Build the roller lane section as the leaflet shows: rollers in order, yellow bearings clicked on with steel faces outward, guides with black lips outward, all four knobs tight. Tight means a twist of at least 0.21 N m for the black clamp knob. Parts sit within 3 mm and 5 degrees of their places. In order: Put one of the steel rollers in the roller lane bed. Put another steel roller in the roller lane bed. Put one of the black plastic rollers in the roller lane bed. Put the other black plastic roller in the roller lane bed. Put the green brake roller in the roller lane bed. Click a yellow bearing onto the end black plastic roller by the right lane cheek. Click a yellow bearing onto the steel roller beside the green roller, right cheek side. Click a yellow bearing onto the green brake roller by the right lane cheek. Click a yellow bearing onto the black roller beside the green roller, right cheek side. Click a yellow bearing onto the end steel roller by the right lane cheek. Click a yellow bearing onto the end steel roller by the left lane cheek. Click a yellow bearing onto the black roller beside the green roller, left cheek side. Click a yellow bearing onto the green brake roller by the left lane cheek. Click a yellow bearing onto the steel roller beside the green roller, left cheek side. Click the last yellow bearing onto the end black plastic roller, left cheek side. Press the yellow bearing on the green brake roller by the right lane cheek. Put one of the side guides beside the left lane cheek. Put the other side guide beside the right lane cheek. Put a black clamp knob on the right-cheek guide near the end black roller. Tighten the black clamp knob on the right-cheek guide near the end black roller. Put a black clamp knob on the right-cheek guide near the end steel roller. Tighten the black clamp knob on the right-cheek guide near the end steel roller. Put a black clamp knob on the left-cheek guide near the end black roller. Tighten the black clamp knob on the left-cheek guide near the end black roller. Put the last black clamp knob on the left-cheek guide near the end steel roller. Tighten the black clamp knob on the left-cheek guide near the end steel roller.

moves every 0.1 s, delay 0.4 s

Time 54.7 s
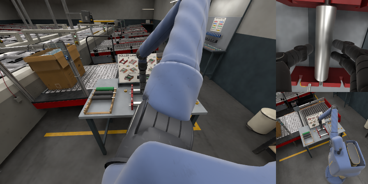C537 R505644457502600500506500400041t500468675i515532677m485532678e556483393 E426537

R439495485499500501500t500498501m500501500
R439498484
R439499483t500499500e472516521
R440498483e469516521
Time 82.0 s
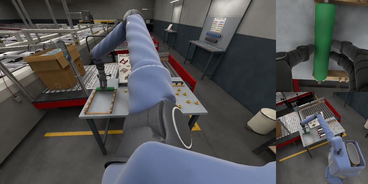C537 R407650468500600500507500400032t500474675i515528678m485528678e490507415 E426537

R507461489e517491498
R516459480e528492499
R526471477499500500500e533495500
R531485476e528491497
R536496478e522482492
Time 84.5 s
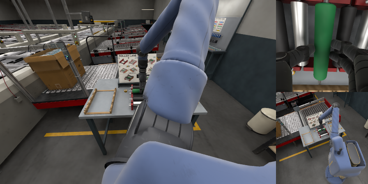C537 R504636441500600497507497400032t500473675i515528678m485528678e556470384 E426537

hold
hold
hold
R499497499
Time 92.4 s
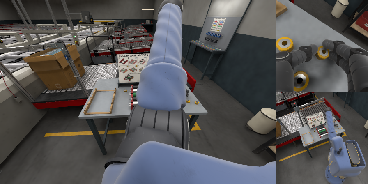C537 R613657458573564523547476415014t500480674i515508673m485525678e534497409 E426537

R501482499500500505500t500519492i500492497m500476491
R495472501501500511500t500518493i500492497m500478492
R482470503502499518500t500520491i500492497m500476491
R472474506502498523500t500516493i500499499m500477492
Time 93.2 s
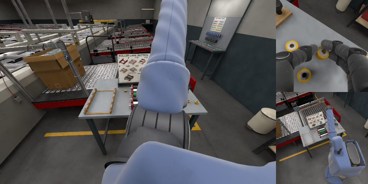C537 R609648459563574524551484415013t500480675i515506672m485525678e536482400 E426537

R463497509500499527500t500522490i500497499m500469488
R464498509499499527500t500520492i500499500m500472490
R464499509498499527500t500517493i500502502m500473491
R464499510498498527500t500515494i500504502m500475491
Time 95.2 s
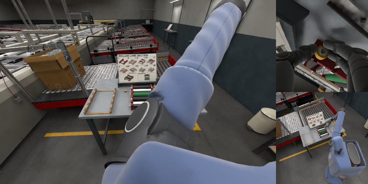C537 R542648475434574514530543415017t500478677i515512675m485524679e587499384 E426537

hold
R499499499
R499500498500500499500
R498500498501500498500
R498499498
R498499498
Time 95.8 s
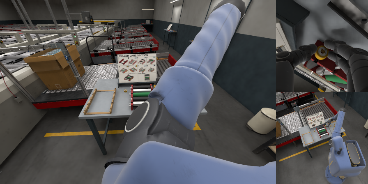C537 R542649475434574514530543415018t500477677i515514676m485523679e587500384 E426537

R497499499
R495499499
R493498499
R493498499
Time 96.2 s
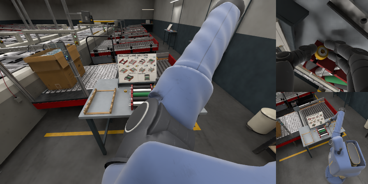C537 R542649475436575514531543415018t500477677i515514676m485523679e586499385 E426537

R493498499
R493499499
R494499499
R495499499
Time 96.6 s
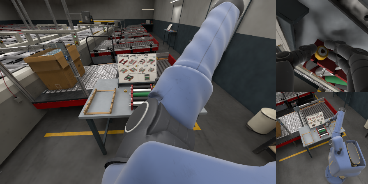C537 R539649474436575514531543415018t500477677i515514676m485523679e586498385 E426537

Rt500509497i500499500m500486496
Rt500511496i500498499m500485495
Rt500513495i500496499m500483495
Rt500511496m500486496
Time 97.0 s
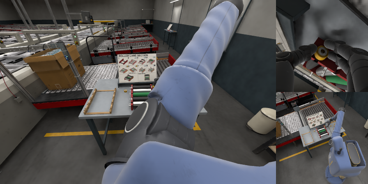C537 R537649474435575514531543415018t500477677i515514676m485523679e585498385 E426537

Rt500504499i500499500m500495499
Rt500499500i500503501m500501500
Rt500497500i500505501m500502500
Rt500496500i500506501m500503500
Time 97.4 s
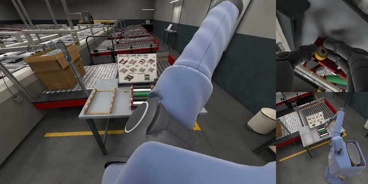C537 R537649474435575514531543415017t500478676i515511675m485524679e585498385 E426537

Rt500495500i500506500m500504499
Rt500493500i500512501m500506499
Rt500493500i500511501m500502499
Rt500493500i500510502
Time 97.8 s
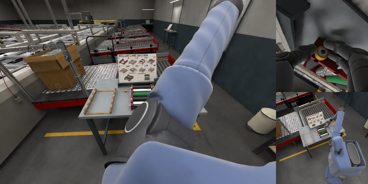C537 R537649474435575514531543415021t500476677i515514676m485526679e585498385 E426537

Rt500498500m500499500
R501499499t500501500
R509499500
R518498501500501500500
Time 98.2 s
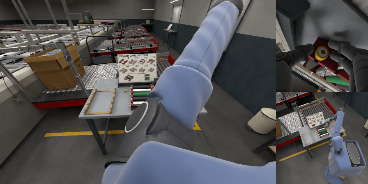C537 R537649474435575514531543415034t500470677i515523677m485530678e585498385 E426537

R517497505500507502500i500501500
R509496508500513504500
R502495510500516505500
R499495510500516505500
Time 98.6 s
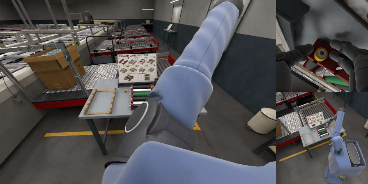C537 R540649475436575514531543415037t500469676i515528678m485529678e586498385 E426537

R494496507500512504500
R489498503500507502500
R486498501
R482498500
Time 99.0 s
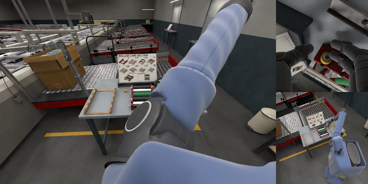C537 R543648479435571526512544411037t500469676i515529678m485529678e592500381 E426537

R482498499m500498501
hold
Rm500498502
hold
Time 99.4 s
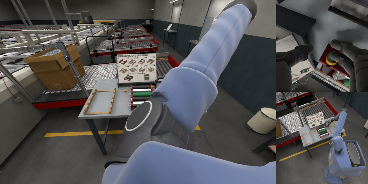C537 R541648481436570532503543410038t500469676i515529678m485531677e593501379 E426537

R486499500t500497500i500503500m500501502
R495499500
R508498500499503502500m500502503
R527492493492505497500
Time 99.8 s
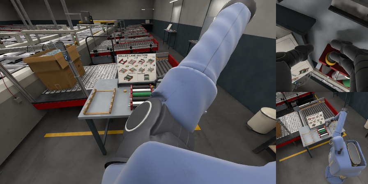C537 R540648480437571531505543410038t500469676i515529678m485530677e592499379 E426537

R546486485484506491500
R553485476479507487500m500500499
R551491470477508485500
R547495468477508483500
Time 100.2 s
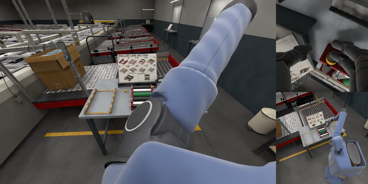C537 R544647480436571530503542409042t500466676i515532678m485532679e594500379 E426537

R545497469478508481500
R543497470478509480500
R542497470479510479500
R540497471481509479500e457502528
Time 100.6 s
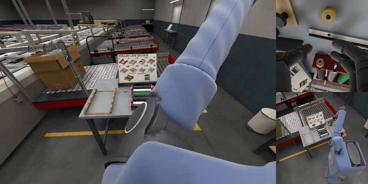C537 R566644470454588513498513401043t500466676i515532678m485532679e586487378 E426537

R540498471482509478500e457509530
R541498471483509477500e463515530
R542499470483509476500e471521529
R543499469485509475500e470526531
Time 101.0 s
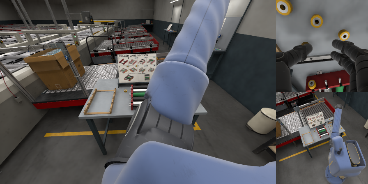C537 R586643457481598489484486402043t500466676i515532678m485532678e569479384 E426537

R543500469486509474500e463531535
R545500467487508474500
R547501465488507474500
R539507471491505479500
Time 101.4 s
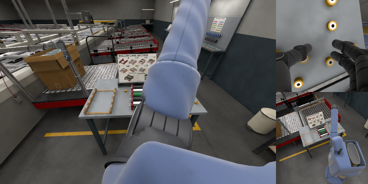C537 R605643444509594468463473411043t500466676i515532678m485532678e555481392 E426537

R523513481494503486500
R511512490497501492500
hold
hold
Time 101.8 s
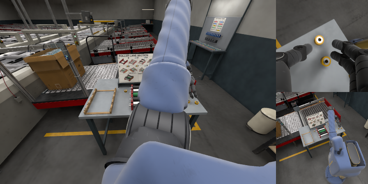C537 R625644431535579450444476421043t500466676i515532678m485532678e542492404 E426537

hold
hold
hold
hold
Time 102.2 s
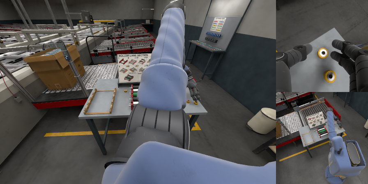C537 R629648427541574447440478423043t500466676i515532678m485532678e539500409 E426537

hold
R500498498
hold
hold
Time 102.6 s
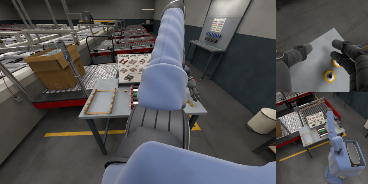C537 R629648427542574447440478423043t500466676i515532678m485532678e539500409 E426537

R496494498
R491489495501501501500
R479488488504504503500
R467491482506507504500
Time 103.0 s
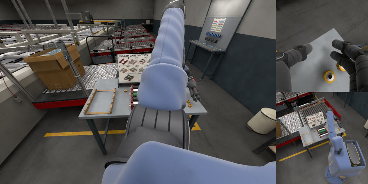C537 R629648427542574447440478423043t500466676i515532678m485532678e539500409 E426537

R463495479506508504500
R466500480505507504500
R479508487503505504500
R493513494
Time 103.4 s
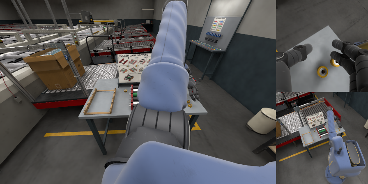C537 R622645424538577448438479424043t500466676i515532678m485532678e539494406 E426537

R500509498500501501500
hold
R500498498
hold
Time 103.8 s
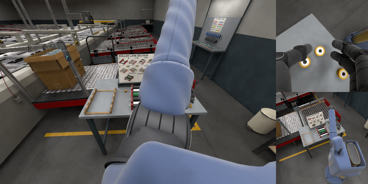C537 R611647418530582451433481428043t500466676i515532678m485532678e544484399 E426537

hold
hold
R501507498t500502500i500499500m500497499
R501515496t500506499i500496500m500495499
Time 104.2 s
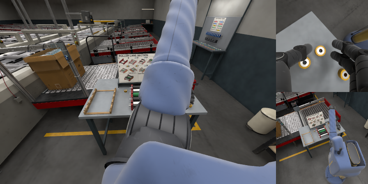C537 R611649417529582450433481429043t500466676i515532678m485532678e546485399 E426537

R501519495t500502500i500498500m500497500
R501516497t500499500i500500501m500501500
R501509498i500501500
Rt500498500i500501500
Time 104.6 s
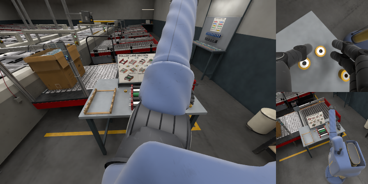C537 R611651417529582450433481429042t500467676i515532678m485531678e546486400 E426537

Rt500498501
Rt500502501i500495500m500496500
Rt500503501
Rt500504500i500495500m500495500
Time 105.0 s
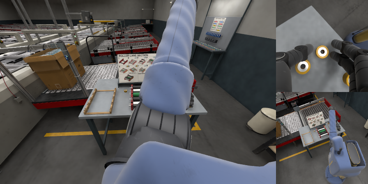C537 R612657416529582450433481429038t500469676i515530678m485530678e547491402 E426537

Rt500505500i500495500m500495500
Rt500505500i500496500m500495500
Rt500502499i500498499m500498499
Rt500511496i500491497m500491497
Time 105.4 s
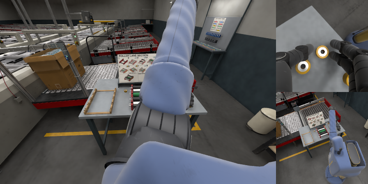C537 R612656416529582451433481429033t500471677i515527678m485528678e548491402 E426537

Rt500519493i500485495m500485495
Rt500516494i500488496m500487496
Rt500508498i500497500m500490498
Rt500503499i500504502m500491498
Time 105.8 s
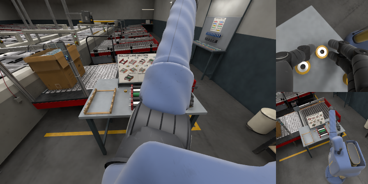C537 R612657416529582451433481429026t500475676i515523678m485524678e548491402 E426537

Rt500501500i500506502m500492498
Rt500500501i500506502m500493498
R500497499t500501500m500492498
R500487499501499504500t500506498i500499500m500489497
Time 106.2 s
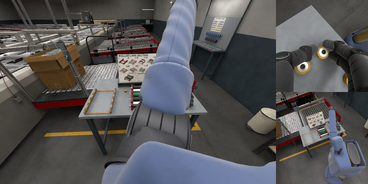C537 R612657416529582450433481429016t500480675i515512674m485526678e548491402 E426537

R497475501501497509500t500511496i500495498m500489496
R487471508502493518500t500512495i500494498m500488496
R475475516503490525500
R468484523505488529500t500513495i500495499m500484495
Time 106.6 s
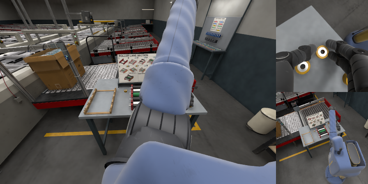C537 R612656416529582450433481429021t500477676i515517677m485524678e548491402 E426537

R465493525507488530500t500515494i500494498m500481494
R465498525509487529500t500518493i500493497m500479492
R465499525511487529500t500520491i500493496m500476491
R465500523513487528500t500522490i500493497m500473490
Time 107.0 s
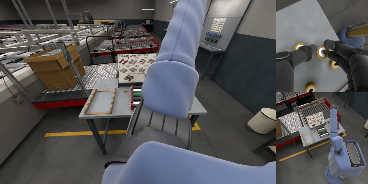C537 R604646421510589456450466421017t500479675i515512675m485525678e552480394 E426537

R467500522514488526500t500520490i500496498m500473489
R467500522516488525500t500522491i500496499m500470489e546523483
R467500522518488525500t500520492i500498500m500470489e540527488
R467500521519489523500e538530490
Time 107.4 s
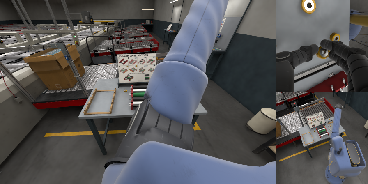C537 R588645432479592466482462409011t500481675i515505672m485526678e568478384 E426537

R466500522520490522500t500517493i500501501m500473490e541535488
R465500522521491521500t500513495i500504502m500476492
R465501522521492520500t500511496i500506503m500478493
R464503523522493519500t500508497i500507503m500480493
